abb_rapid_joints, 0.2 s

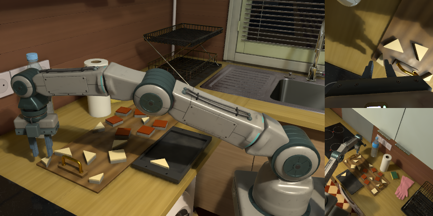R joints -1 62 -11 36 10 83 75, 762 -28 51, -1 0 -100, -99 -17 1, 32. Torso joints 488. Base. Camera 320 667 559, 10 -90 -43, -99 -12 2
MoveAbsJ [-1.2,62.3,-11.4,35.7,10.0,83.2,74.6], vmax, fine, tool0;
g_MoveTo 32.0;
Set_torso [487.8];
Set_base [0.0,0.0,0.0];

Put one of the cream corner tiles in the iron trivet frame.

MoveAbsJ [-1.4,61.8,-11.4,38.3,10.0,81.1,74.4], vmax, fine, tool0;
Set_base [0.2,0.0,0.0];
